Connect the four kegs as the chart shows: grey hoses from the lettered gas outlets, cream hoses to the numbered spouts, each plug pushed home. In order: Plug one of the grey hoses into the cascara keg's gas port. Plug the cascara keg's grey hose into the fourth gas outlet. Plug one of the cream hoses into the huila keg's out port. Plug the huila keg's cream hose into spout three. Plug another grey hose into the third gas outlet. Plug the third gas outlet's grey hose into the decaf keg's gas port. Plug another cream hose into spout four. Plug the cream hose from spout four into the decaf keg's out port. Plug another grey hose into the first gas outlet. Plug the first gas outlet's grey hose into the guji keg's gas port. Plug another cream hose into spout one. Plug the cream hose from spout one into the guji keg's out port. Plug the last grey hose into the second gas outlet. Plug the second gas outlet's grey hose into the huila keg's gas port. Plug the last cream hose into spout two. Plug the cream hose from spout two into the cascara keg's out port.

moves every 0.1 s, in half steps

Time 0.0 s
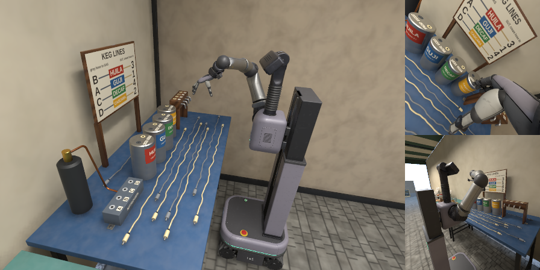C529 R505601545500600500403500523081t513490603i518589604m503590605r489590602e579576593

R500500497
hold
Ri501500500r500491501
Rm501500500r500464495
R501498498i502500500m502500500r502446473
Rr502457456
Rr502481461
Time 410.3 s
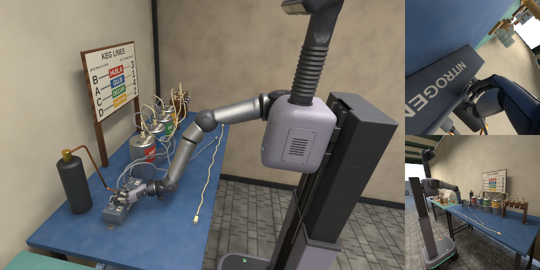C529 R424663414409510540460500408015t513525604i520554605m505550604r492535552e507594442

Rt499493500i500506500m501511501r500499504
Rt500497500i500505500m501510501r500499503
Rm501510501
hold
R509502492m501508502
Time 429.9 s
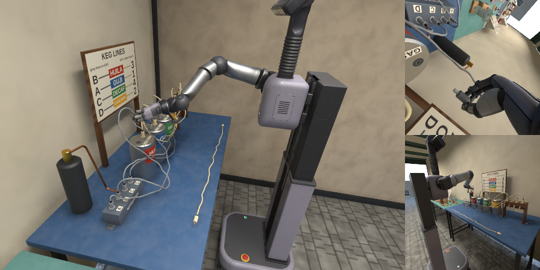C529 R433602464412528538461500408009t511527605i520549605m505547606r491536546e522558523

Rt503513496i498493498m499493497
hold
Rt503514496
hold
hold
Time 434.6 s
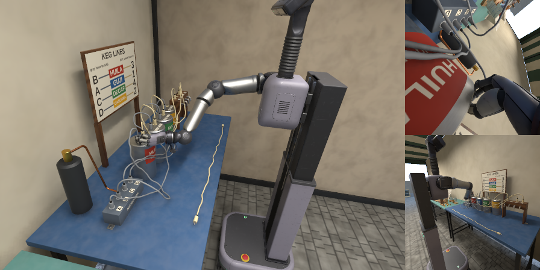C529 R435628465408500539461486409013t509527604i521553606m504552607r491536546e520586517

Rt499497499i500505500m499505500
Rt501492500i499506499m500507499r500499504
Rt503493500i499504499m501504498r501497505
Rt503496501i499501500r501498506
Ri499500500r500499505
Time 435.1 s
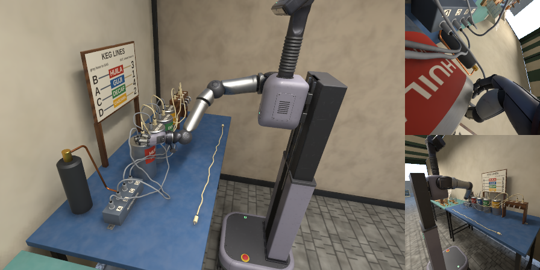C529 R435628464408500539461486409026t511520604i520559606m504559605r492534552e520586517

R504500498i500499500m501499500r500500504
R512500494t501501500
R523498490
R539488485
R553476480
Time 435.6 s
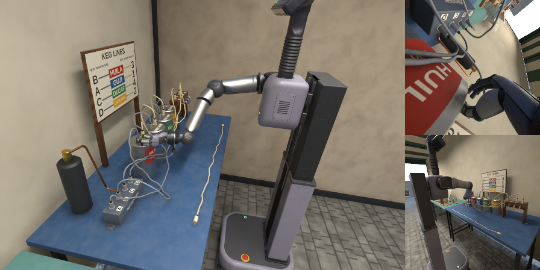C529 R438628463408500539462486409025t512521605i520558606m505558605r492534555e520585518

R568454474e495468516
R575438472e495456516
R569432472e496456515
R558440477e499460514
R538458484
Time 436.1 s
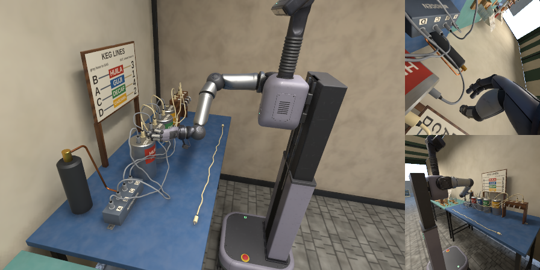C529 R450617458408500539462486409025t512521604i520558606m505558605r492534555e520577521

hold
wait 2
R503498500
hold
hold
R511498509505496494500i499498500
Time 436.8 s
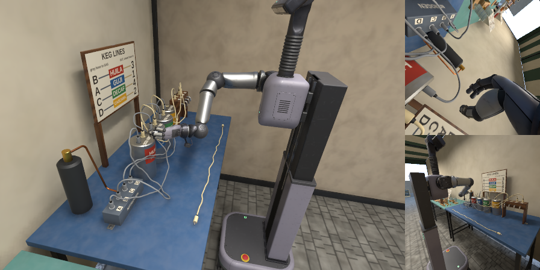C529 R452615457408500539461486409025t512521604i520558606m505558605r492534555e520576521

R521498519508490486500t501505499i499496499m500497499
R542498537517478475500t501502500i500497500m500498500
R561498555522468464500t501506499i500497499m500497499
R579496571528458454500t500500501i501500500m500499500e537400619
R590494579533452447500t500499500i500501500e556384624
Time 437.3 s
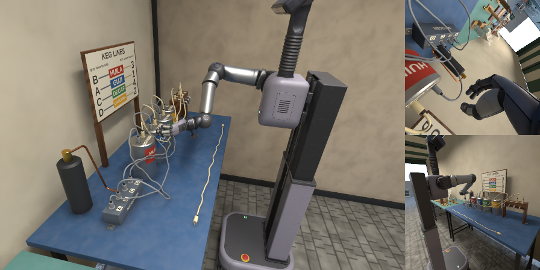C529 R459616463404512526474502403017t513525604i520554605m505555605r492534555e522565534

R595494583534450443500e572378616
R597494584535448441500t500499500e585374596
R598494583535448441500
R598492583535448441500
R595492583536448440500
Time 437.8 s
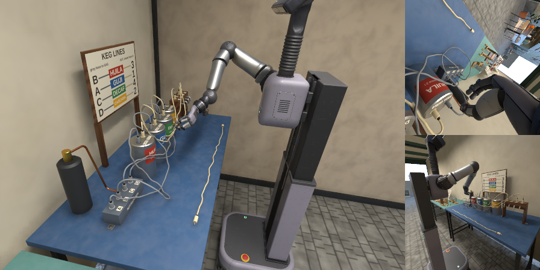C529 R478616478411545500513526404019t513523604i520555605m505555605r492534555e538541551

R592492583536450440500
R592492583536450440500
R591494582536450440500
R589494584538450441500e544444469
R588494583539448439500
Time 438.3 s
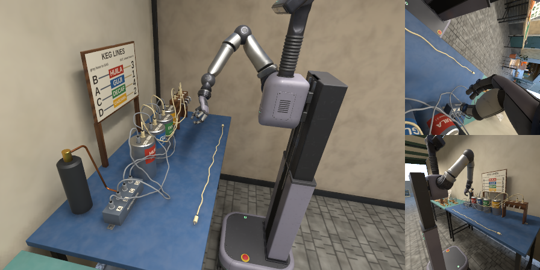C529 R497616492437577487555532423019t513523604i520555605m505555605r492534555e552524548

R586496581539448439500
R586496581539448439500
R585498580539448442500
R586498579539448442500
R584498575538450444500
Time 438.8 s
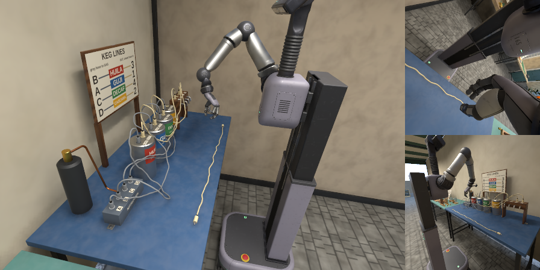C529 R515617508475597492587519455019t513523604i520555605m505555605r492534555e553520543

R576498568536454447500
R563498556529462456500
R547500541523472467500
R529500525514482478500
hold
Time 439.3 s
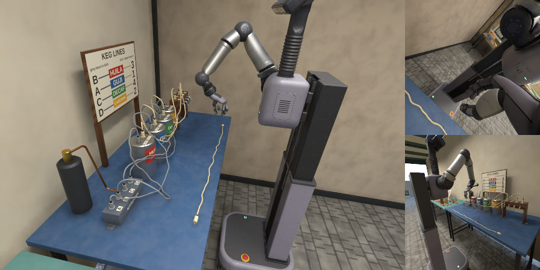C529 R528617518503600506598498479019t513523604i520555605m505555605r492534555e549520537

hold
hold
hold
hold
B500498500
B500491500
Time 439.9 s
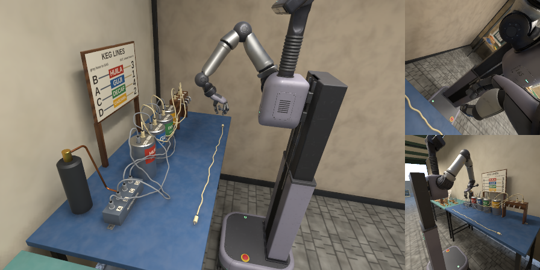C529 R529617519505600508598496481019t513523604i520555605m505555605r492534555e548520537

B500480500
B500469500
B500459499
B500450499
B500442499
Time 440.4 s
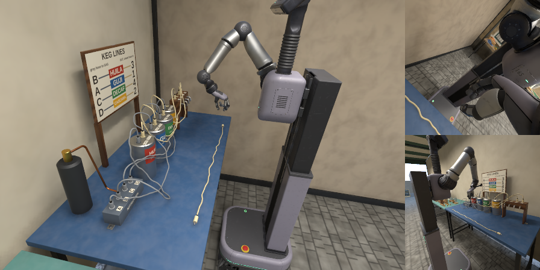C529 R532617535505600508598496481019t513523604i520555605m505555605r492534555e551520554

B500437499
B500433499
B500430499
B500429500
B500430500
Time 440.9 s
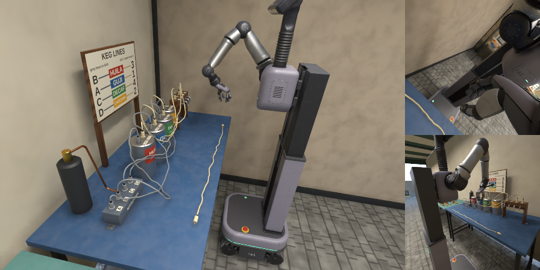C529 R539617570505600508598496480019t513523604i520555605m505555605r492534555e558520588

B499433499
B499437499
B500443499
B500450499
B500459499
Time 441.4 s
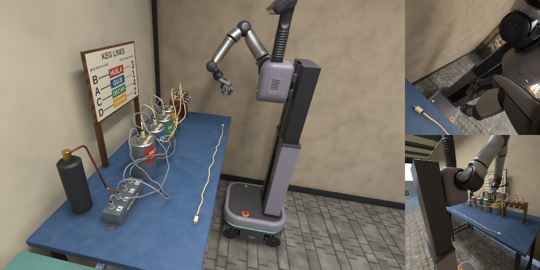C529 R546617602505600508598496480019t513523604i520555605m505555605r492534555e565520619

B500469500
B500480500
B500490500
hold
hold
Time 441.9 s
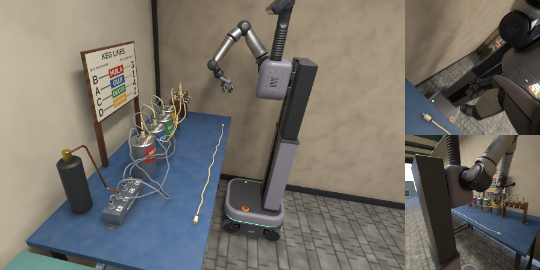C529 R548617611505600508598496480019t513523604i520555605m505555605r492534555e567520628

hold
hold
R502514501
R501532498500498500500
R501564496
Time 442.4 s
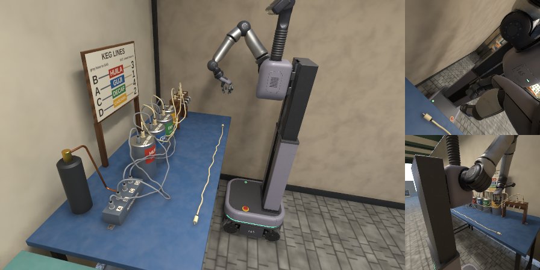C529 R548618611505600508598496480019t513523604i520555605m505555605r492534555e566521628

R501592496500496500500
R502618497500494500500
R504634498500494500500
R504644498500494500500e423596479
R504646495499494502500
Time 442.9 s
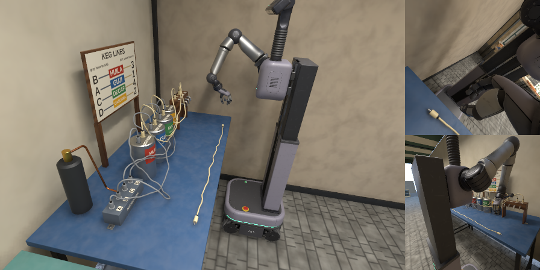C529 R548640611506600508598496483019t513523604i520555605m505555605r492534555e553534627

R504640495499492502500
R504630495
R504606498500494503500
R504578498
R504546498
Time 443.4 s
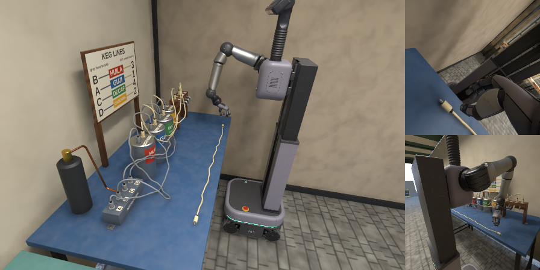C529 R548664610505600508599496487019t513523604i520555605m505555605r492534555e543553624

hold
R501508498
R501502498500500500500
hold
hold
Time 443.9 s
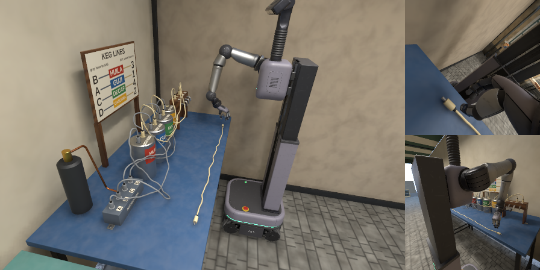C529 R548667610504600508599497487019t513523604i520555605m505555605r492534555e542556623

R501510498
R501524498
R501546498500498500500
R500562500
R500566500500498500500
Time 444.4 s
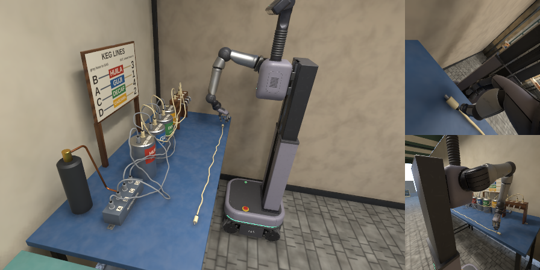C529 R548672610505600508599496488019t513523604i520555605m505555605r492534555e541561623

R500558500
R501546498
R501534498
R501524498
R501516498
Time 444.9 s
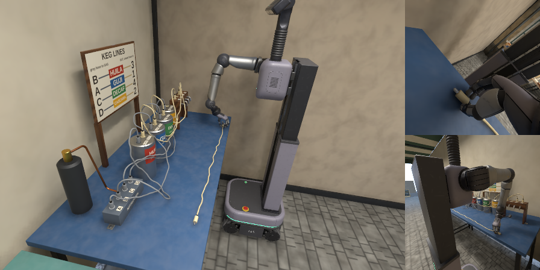C529 R548682610505600508599496488019t513523604i520555605m505555605r492534555e539570622

R501510498
hold
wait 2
R501502498
R501498498t499503500i500496500m500497500
R501496498t499504500m500496500
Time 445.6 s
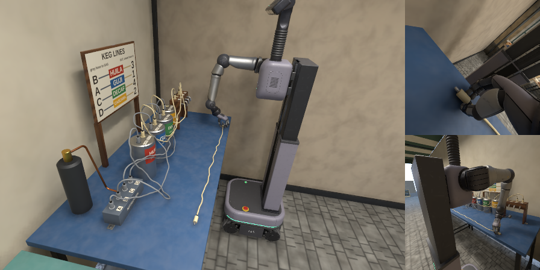C529 R548682610504600508599497488018t513524604i520555605m505554605r492534555e539570622

Ri500495500m500496500
Rt500504500i500495500m500496500
Rt500499500i500500499m500496500
Ri500501499m500496500
Rm500495500
